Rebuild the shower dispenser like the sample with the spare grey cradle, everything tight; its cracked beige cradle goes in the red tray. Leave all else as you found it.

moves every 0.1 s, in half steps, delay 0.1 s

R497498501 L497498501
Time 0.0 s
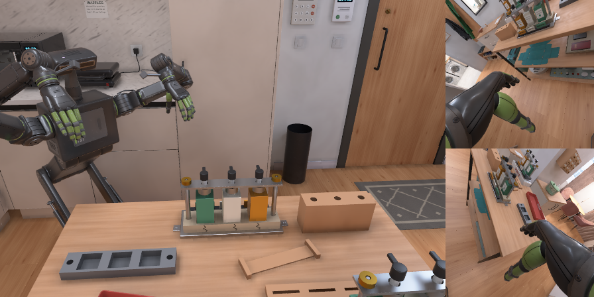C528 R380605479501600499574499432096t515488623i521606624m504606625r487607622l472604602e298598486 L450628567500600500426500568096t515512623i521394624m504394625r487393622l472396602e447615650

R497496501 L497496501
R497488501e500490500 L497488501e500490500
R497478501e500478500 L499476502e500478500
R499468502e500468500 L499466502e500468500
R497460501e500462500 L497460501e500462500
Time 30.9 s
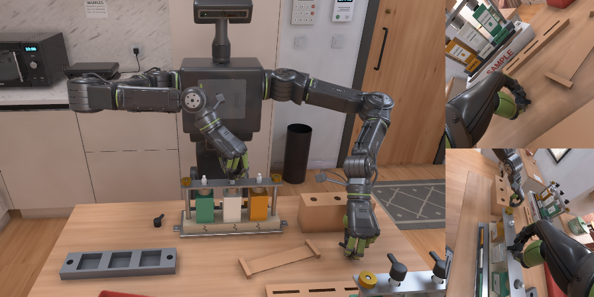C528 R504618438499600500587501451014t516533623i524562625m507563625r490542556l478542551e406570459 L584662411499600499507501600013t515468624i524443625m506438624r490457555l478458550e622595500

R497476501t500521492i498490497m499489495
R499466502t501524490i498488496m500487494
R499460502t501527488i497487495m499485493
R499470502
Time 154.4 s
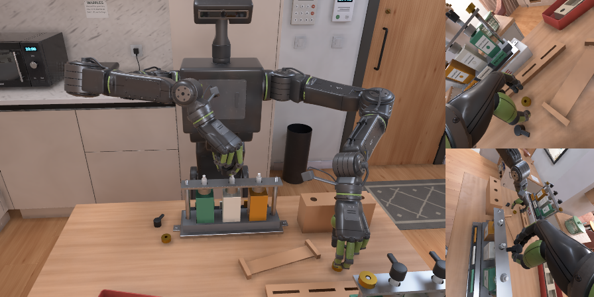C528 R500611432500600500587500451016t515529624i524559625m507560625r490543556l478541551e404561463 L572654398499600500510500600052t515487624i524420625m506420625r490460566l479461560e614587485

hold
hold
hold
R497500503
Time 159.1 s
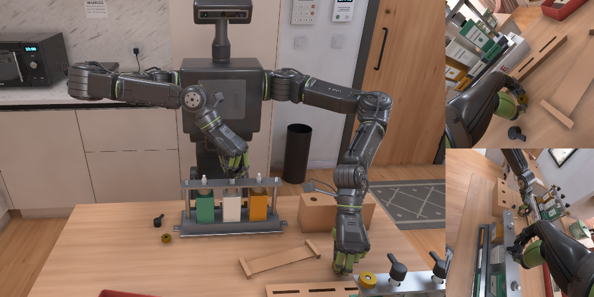C528 R504617437500600500589500455014t515530624i523558624m505558624r490543556l478541551e407563460 L573662398500600500510500600019t515470624i524435625m506437625r490457556l478458551e613589484

hold
hold
R497502503
R497496503
R497494501 Lm500507497
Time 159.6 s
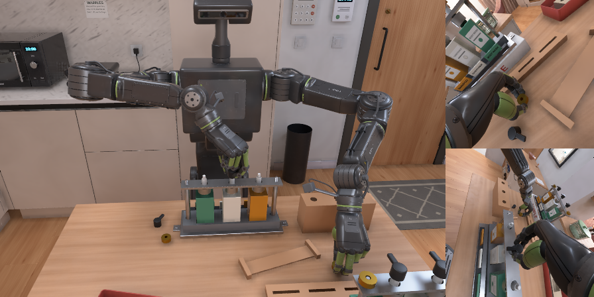C528 R504617437499600500589500455014t515530624i523559625m505558624r490543556l478541551e407563460 L573662398500600500510500600018t515470624i524435625m506437625r490457556l478458551e613589484

R497492501
Rt500518495i499491497m501491497l500501499
Rt500519494m501491496
Rt500522493i498489496m500489495
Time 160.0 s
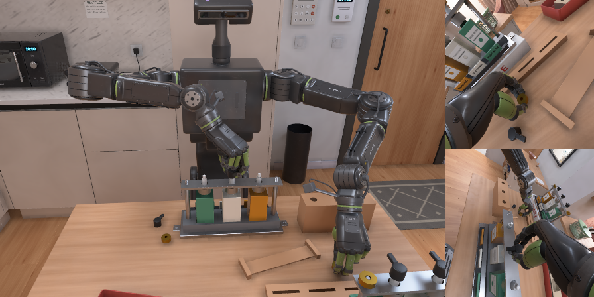C528 R504616437499600500589501455015t515529624i523559625m506559625r490543556l478542551e407562460 L573662397500600500510500600019t515470624i524435625m506437625r490457556l478458551e613589484

hold
Rt501521493i498490496m499489495
Rt501519494m500490495
Rt501514496i499493497m500492496
R497500503t500505499i499498499m500497499
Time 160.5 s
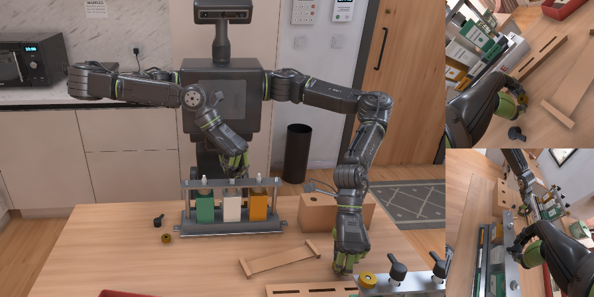C528 R504616437499600500589501455015t514529624i523559625m506559625r490543556l478542550e407562461 L573662398500600500510500600019t515470624i524435625m506437625r490457556l478458551e613589484

R497502503t500499500i500501500m500501500
R499502504t500497500i500503500m500503500
R497504503t500496500i500505500m500505500
R497500501t500495500i500509501m500510500r500498503l500498503 Lt501481494i498512496m500507498
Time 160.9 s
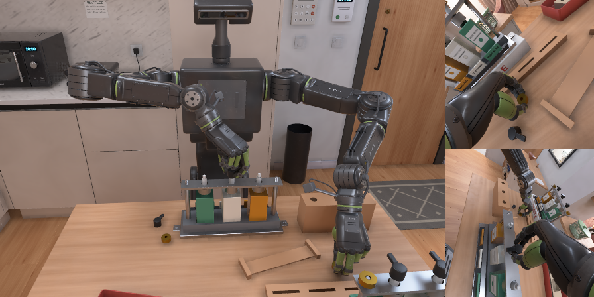C528 R504616437499600500589500455020t514526624i523561625m506561625r490543556l478542550e407562460 L573662398500600500510500600019t515470624i524435625m506437625r490457556l478458551e613589484

R497494501t501497500i500507501m500508500r500499503
R499486504t501500500m500504500r500498506l500499504e501488503
R499478504r500499503l501499503
R499472502l501498504
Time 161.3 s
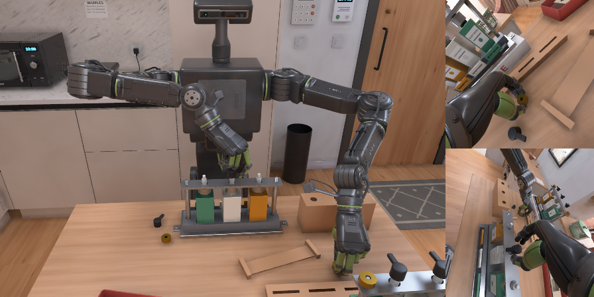C528 R504615437499600500589501455031t515524624i523569626m506570625r490541560l478541554e407562461 L573662398500600500510500600019t514470624i523436625m506437625r490457556l478458551e613589484

R497472501r500500502
R497480501l501499503
Rr500500502
Rr500500502
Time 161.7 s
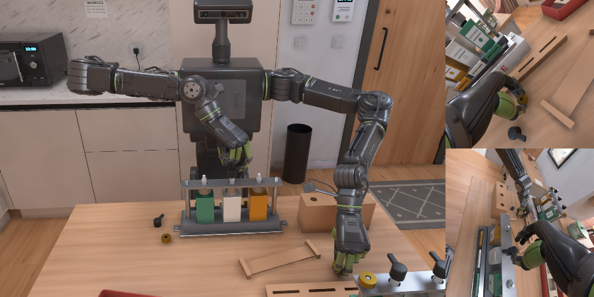C528 R504610437499600500589501455030t515524624i523569626m506569625r490541563l479538558e407559462 L573662398500600500510500600019t514470624i523436625m506437625r490457556l478458551e613589484

Rr500500502l500501501 Lt504481494m500508497
Rt500505500i500494500m500495500r500499502
R494498500
R490496498t500505500i500494500m500495500
R490496498t500504500i500494500m500495500
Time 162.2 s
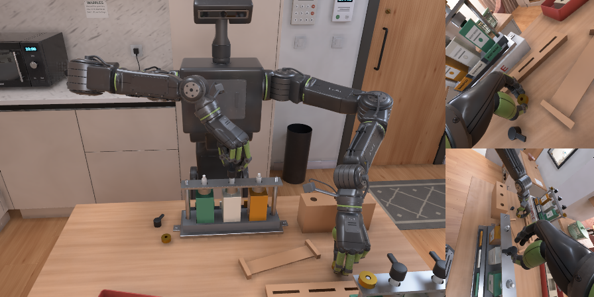C528 R504610437499600500589501455021t515528624i523564626m506565625r490540566l479539559e407559462 L573662398500600500510500600019t515470624i523436625m506437625r490457556l478458551e613589484

R496498500t500504500i500494500m500495500
R497500501t500504500i500494500m500495500
R499502502t500504500i500494500m500495500 L499498502
Rt500504500i500494500m500495500
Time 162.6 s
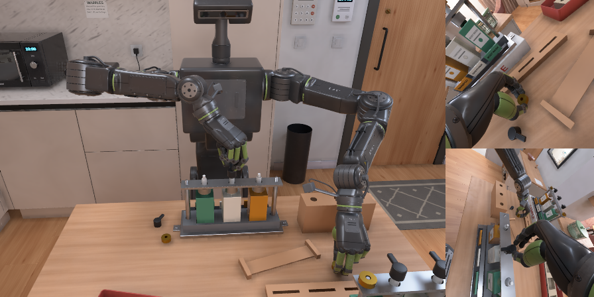C528 R503610436499600500589501455011t515532624i523558626m506560625r490540566l479539559e406560462 L573662398500600500510500600019t515470624i523436625m506437625r490457556l478458551e613589484

Rt500504500i500494500m500495500
R497500503t500505500m500495500
R497502503t500505500m500495500
R497506501t500505500
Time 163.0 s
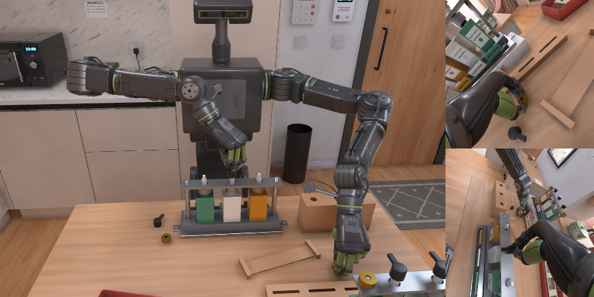C528 R503611436499600500589501455000t515538624i524551626m506553626r490540566l479539559e406560462 L573662398500600500510500600019t515470624i523436625m506437625r490457556l478458551e613589484

R497510501t500501499m500499499
R497516503t500506498i499497498m500497498r500500499
R496522505t500509497i499495498m500496498r500501498l500500498
R494530504t501510497i498491497m500495498r500500497
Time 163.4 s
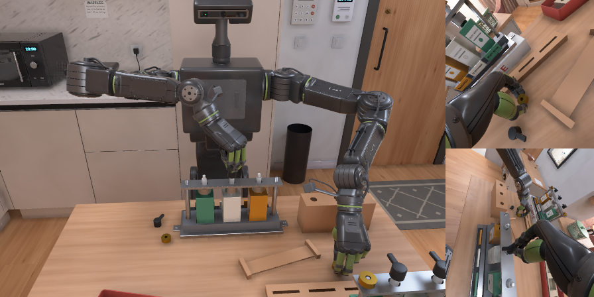C528 R503612436500600500589500455000t515540624i524551626m506551625r490540566l479539559e406561461 L573662398500600500510500600019t515470624i523436625m506437625r490457556l478458551e613589484

R495534502t501510497i498491497r500500497l501500497 Lt501481494m500507497
R495534502t502511496i498491497m499495498r500500497
R495524502t502514495r500500497l501501498
R495514502t502515495i498494498m500496498r500500497l500500498
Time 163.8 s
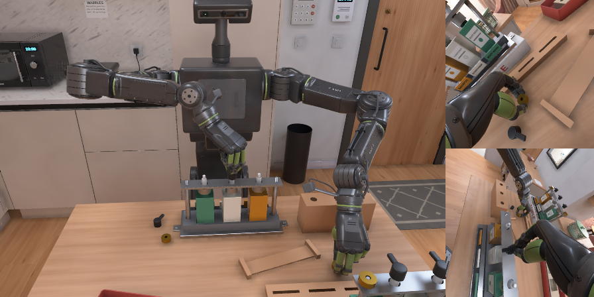C528 R503614436501600499589499455000t514539625i524547625m506548624r490540562l479539556e406562461 L573662398500600500510500600019t514470624i523436625m506437625r490457556l478458551e613589484

R495500502t502517494i498494498m500496498l500500498
R497484503t502518493i497493497m500495497r500501498l500500498
R499470504t502517493r500501498l500501498
R499470504t501509497i498500500m500498499e500484504
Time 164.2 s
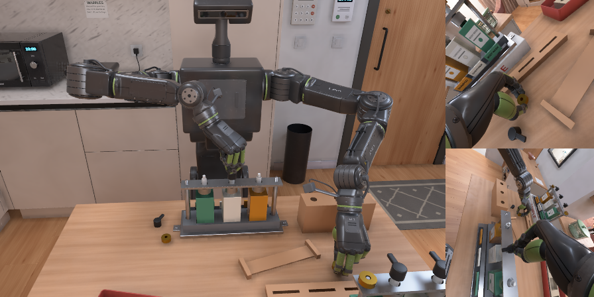C528 R503612436499600500589501455000t515542624i524546624m506548624r491541559l479540554e406561461 L573662397500600500510500600019t514470624i523436625m506437625r490457556l478458551e613589484

R499480504t501510496i499499499r499501499l500501499e500486504
R497488503t502512496i499497499m499496498
Rt502515495i498495498m499495497
Rt502514495i498496498r500501500
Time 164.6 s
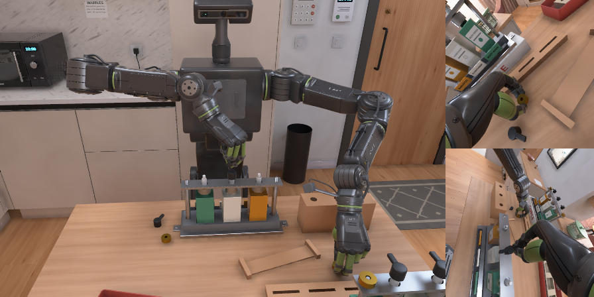C528 R503609436499600500589501455000t515542624i524548625m506549625r490542557l478541552e406559462 L573662398500600500510500600019t514470624i523436625m506437625r490457556l478458551e613589484

hold
Rt501506498i500498499m500498499r500501498l500501498
Rt501502500i500499500m500499500r500501499l500500499
Rt501501499m499500500r500500501l501499501
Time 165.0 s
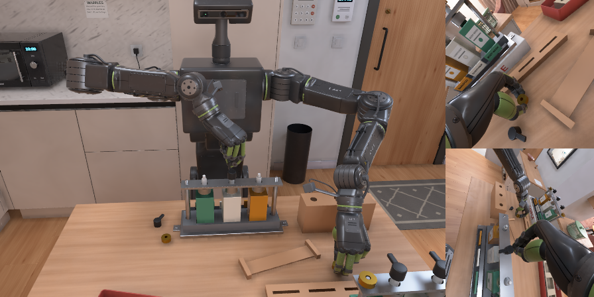C528 R503609436499600500589501455000t515543624i524550625m506549625r490543557l478542551e406559462 L573662398500600500510500600019t514470624i523436625m506437625r490457556l478458551e613589484

Rr500499503l501499503 Lt503481494i499512496
Rt500501499i500499499r500499504l501499504
Rt501503499i500499499m500499500r500499503
R491506490500502500500t501502499i500501500m501501500 L497496501
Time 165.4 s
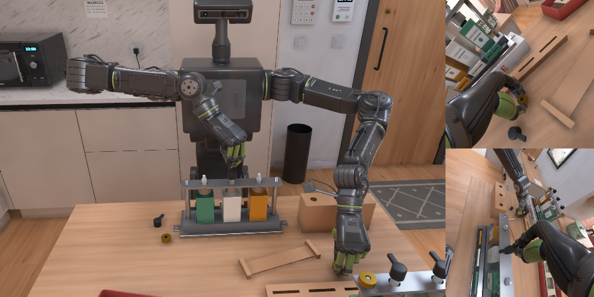C528 R503609436499600500589501455000t515541624i523548625m505550625r490542560l479540555e406559462 L573662398500600500510500600018t514470624i524436625m506437625r490457556l478458551e613589484

R476524467500510500500t501492500i502512502m501511501r500500502l500500502 L497490501
R457538449501518498500t501481501i503523502m501522501r500498503l500499504 L497480501
R442542439499522497500t501477500i502525501m500524500r500498504 L497466503
R427542440498526499500t500483500i500520498r500499503 L492448510
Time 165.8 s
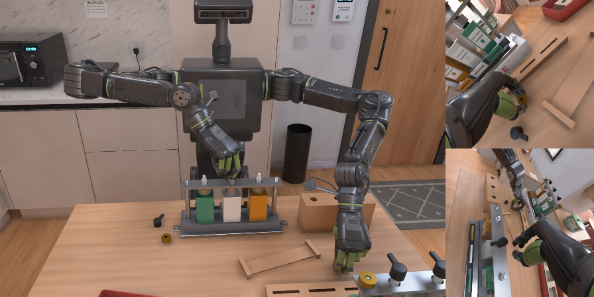C528 R495616426500600500584500445027t515525625i525566627m506569626r490540564l479539559e402564463 L573658397499600500510500600018t514470624i524436625m506437625r490457556l478458551e614588484

R419540449499526502500i498510498 L481432523
R417546466499524502500t500498500r500501501e456522524 L469422537499502497500
R417554483500524500500e452524529 L459424551
R420564495500526500500 L452426557
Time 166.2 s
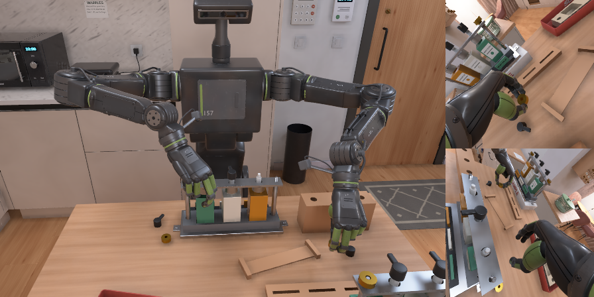C528 R477627417500600501572501430044t515517624i523576625m506576625r490540566l479539559e392569468 L567643405501600499511501599018t514470624i524436625m506437625r490457556l478458551e616582488

R426572504498526499500 L449430560t504481494
R434580511500524500500 L447436561502502501500
R440584516499524502500 L446438563e499470504
R450580517499522502500 L444442566e497468501
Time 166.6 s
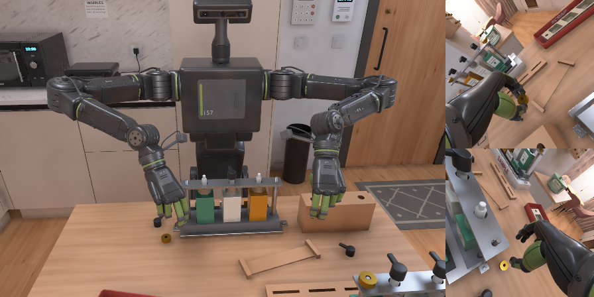C528 R462644419500600500557500418044t515517624i523576625m506576625r490540566l479539559e383578475 L555629417500600499511501599019t515470624i524436625m506437625r490457556l478458551e617577491

R462568515500520500500 L444446568e493472495
R472548511500514500500 L441448569500502500500e487474489
R486522508 L441452569e484470485
L444462566e479468481
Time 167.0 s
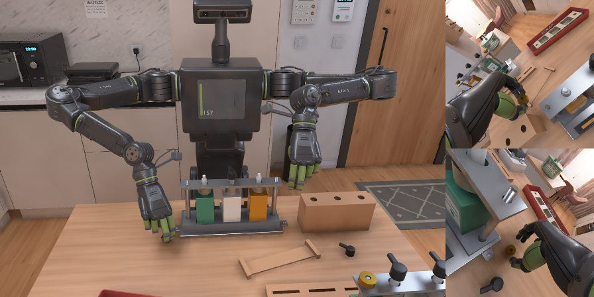C528 R456655421500600501548501412044t515517624i523576625m506576625r490540566l479539559e380583478 L542618432500600499512501599019t515470624i524436625m506437625r490457556l478458551e615570490

L452478559
R502498501 L465492542502502501500
L484496520
hold
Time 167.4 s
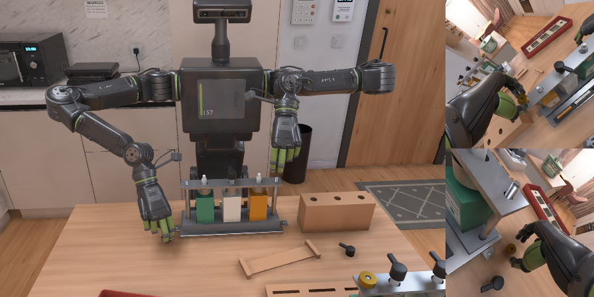C528 R456655421500600500548500412044t515517624i523576625m506576625r490540566l479539559e380583477 L535615441500600499513500599019t515470624i524436625m506437625r490457556l478458551e612567487

hold
hold
hold
R503496503 L503500503
hold
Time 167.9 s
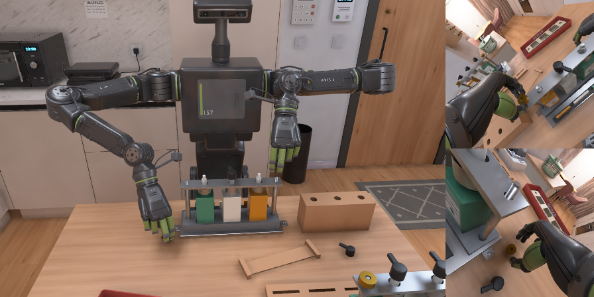C528 R456655421500600500548501412044t515517624i523576625m506576625r490540566l479539559e380583477 L535615441500600500513500599019t515470624i524436625m506437625r490457556l478458551e612567486

hold
hold
R503510503t500511500i500489500m500490500
R505522504t500513500i500488500m500488500
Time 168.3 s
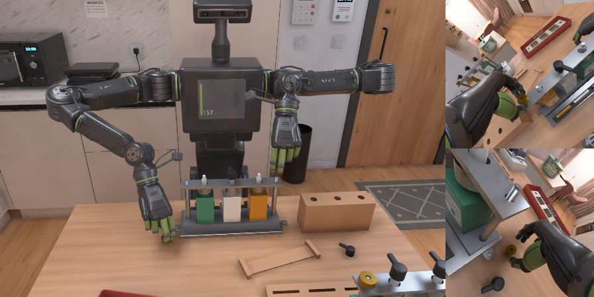C528 R457655421500600500548500412043t515518624i523576625m506576625r490540566l479539559e381584477 L535615441500600500513500599019t515470624i524436625m506437625r490457556l478458551e613567487

R505526504i500489500m500489500
R501522503t500504499i500498499m500498499
R499514502t500498500i500498500m500498500
R499512502t501505499i500497499m500498499
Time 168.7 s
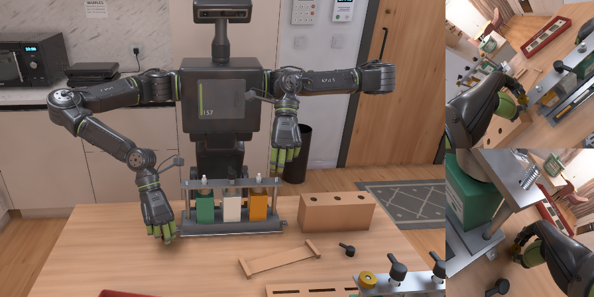C528 R457660421500600500548500412022t515528624i524565625m506565625r490540566l479539559e381586476 L535615441500600500513500599019t515470624i524436625m506437625r490457556l478458551e613567487

Rt501508498i499495499m500496499r500500497l500500498
Rt501510498i499495499
Rt501511498i499495499m500497499r500500497l501500497
Ri499494499m500496499r500500497
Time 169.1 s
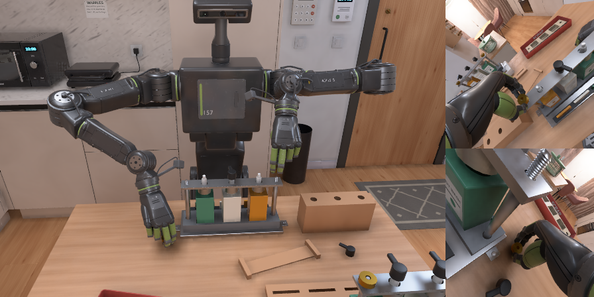C528 R457662421500600501548501412021t515528624i523564625m506563625r490540564l479539558e381587476 L535615441500600500513500599019t515470624i524436625m506437625r490457556l478458551e613567487

Rt501512497i499492498m500495499r500500497l501501498
Rt501513496m500494498r500500497l501501498
Rt501514496i499491498r500500497l500500498
Rm500494498l500500498
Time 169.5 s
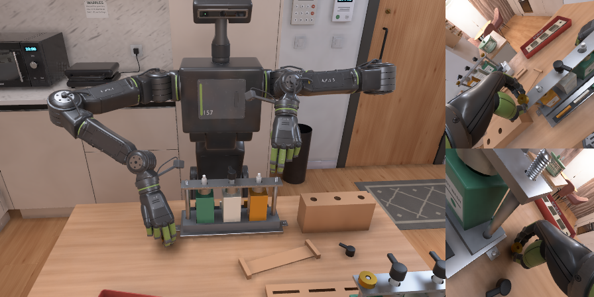C528 R457661421500600500548500413019t515529624i523564626m506563625r490540560l479540555e381587476 L535615441500600500513500599019t515470624i524436625m506437625r490457556l478458551e613567487

Rr500501497l500500498
Rt502515496i499491497l500501498
hold
Rr499501499l500501499 L500504500498500499500
Rl500501499 L501508498496500499500
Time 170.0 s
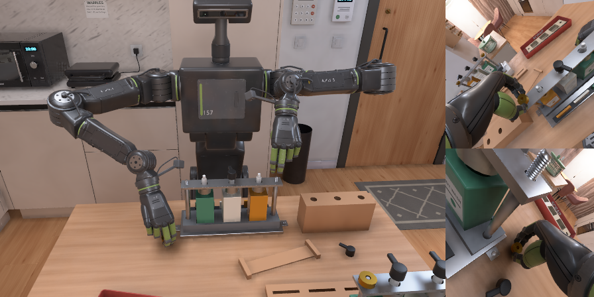C528 R457661421500600500548500412019t515529624i524564626m506563625r491541557l479541552e381587476 L535615441500600500513500599019t515470624i524436625m506437625r490457556l478458551e613567487

L501508496
Rt502517495i498491497m500493497r500502499 L503506497
Ri498490497 L503506499
L503506499
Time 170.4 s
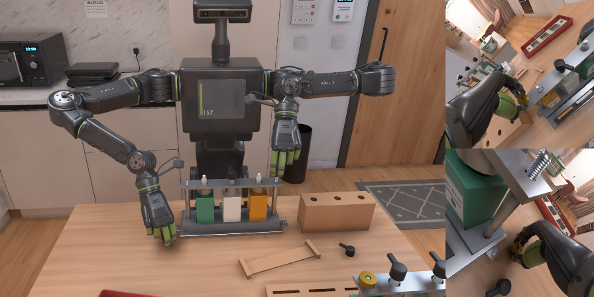C528 R457662421500600500548500412019t515529624i524564625m506562625r490543556l478541551e381587476 L536617440501600498513502599019t515470624i524436625m506437625r490457556l478458551e613568486

L503506499
L503504499
L502504501
L501506503
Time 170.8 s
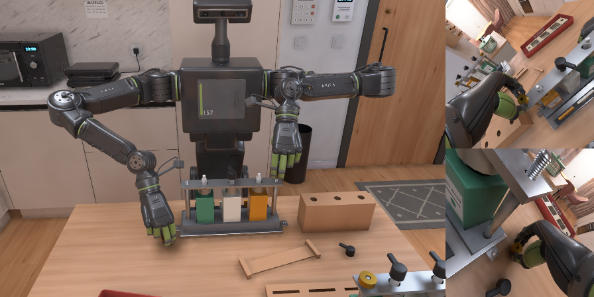C528 R457662421500600500548500412019t515529624i524564625m506562625r490543556l478541551e381587476 L536619439501600498513501599019t515470624i524436625m506437625r490457556l478458551e613569486

L500508504t502481494i497513495m500506498
L499506504
L499502502
hold
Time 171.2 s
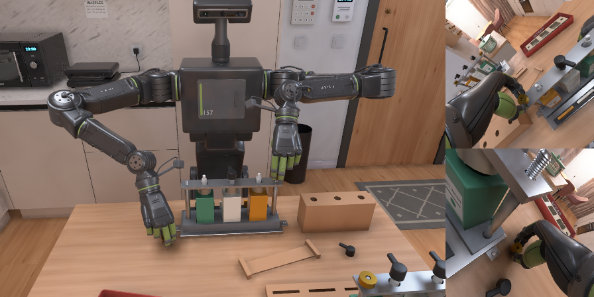C528 R457662421500600500548500412019t515529624i524564625m506562625r490543556l478541551e381587476 L536621439501600498513501599019t515470624i523436625m507437625r490457556l478458551e613570486

hold
R501494503
R501488503
R502472501
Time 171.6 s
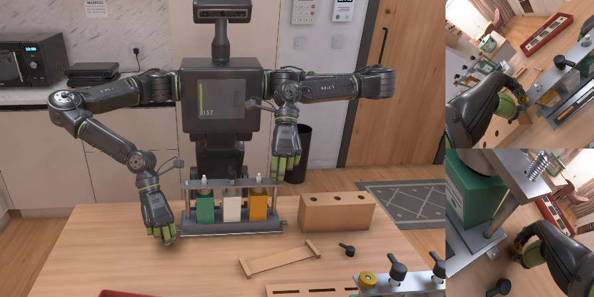C528 R457661421500600501548501413019t515529624i524564625m506562625r490543556l478541551e381586476 L536621439501600498513501599019t515470624i523436625m507437625r490457556l478458551e613570486

R502456501498502499500
R503432503500506500500
R506410507500510500500e498458506
R509396510500512500500e500448506
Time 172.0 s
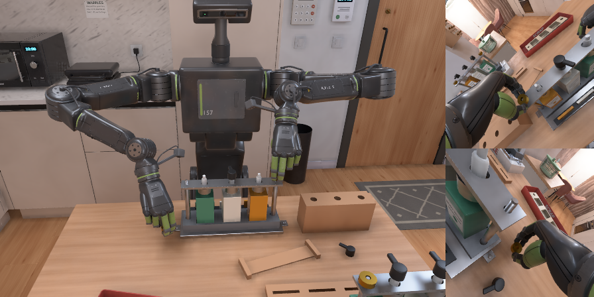C528 R458650422500600500546500411019t515529624i524564625m506562624r490543556l478541551e380583477 L536621439501600498513501599019t515470624i523436625m507437625r490457556l478458551e613570486

R514394514500514500500
R521396519501514503500
R527398523501512503500
R536406533500512500500
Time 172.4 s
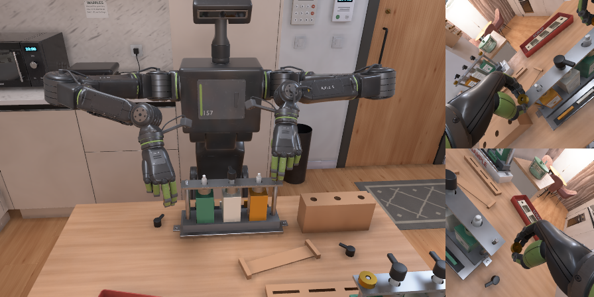C528 R461627425500600500536500407019t515529624i524564625m506562624r490543556l478541551e381572478 L536621439501600498513502599019t515470624i523436625m507437625r490457556l478458551e613570486

R547422546500512500500
R550458547500512500500e539456476
R546492543500510500500
R528504528
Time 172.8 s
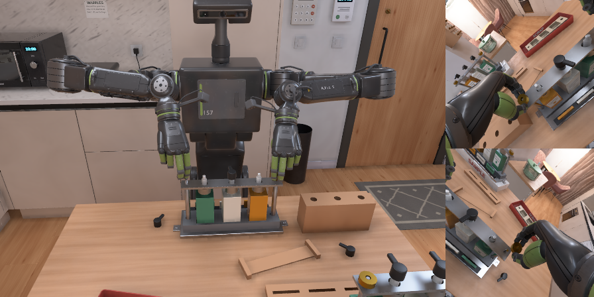C528 R472615435500600500527500404019t515529624i524564625m506562624r490543556l478541551e390561473 L536621439501600498513502599019t515470624i523436625m507437625r490457556l478458551e613570486

hold
hold
hold
hold
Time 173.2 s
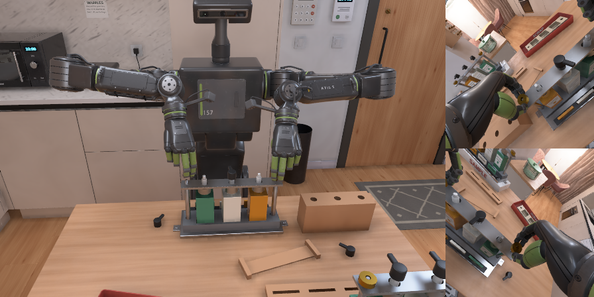C528 R473615436500600500527500404019t515529624i524564625m506562624r490543556l478541551e391560472 L536621439501600498513502599019t515470624i523436625m507437625r490457556l478458551e613570486

Rt503517495m499495498
hold
hold
R497504501
R496510500
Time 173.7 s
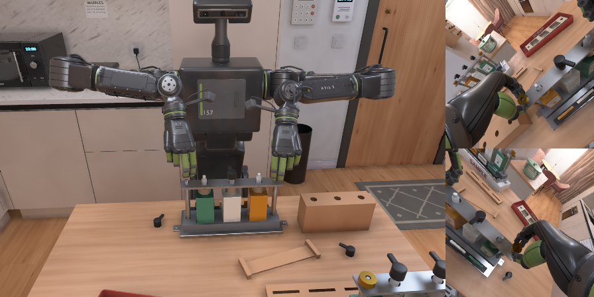C528 R473615436500600500527500404019t515529624i524564626m505562624r490543556l478541551e390561472 L536621439501600498513502599019t515470624i523436625m507437625r490457556l478458551e613570486

R496510500
R496508499 Lt501481494i499512496
R499506497
R499504497
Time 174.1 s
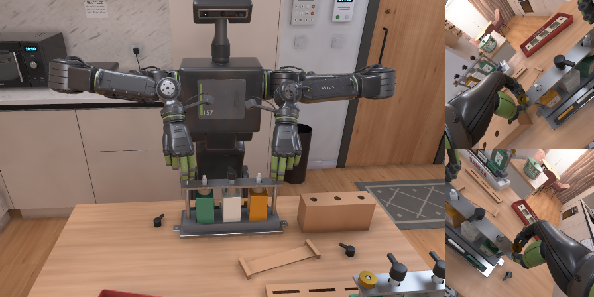C528 R473617435500600500527500404019t515529624i524564626m505562624r490543556l478541551e390562472 L536621439501600498513502599019t515470624i523436625m507437625r490457556l478458551e613570486

R498504499
R496506499
R497506501
R499510504
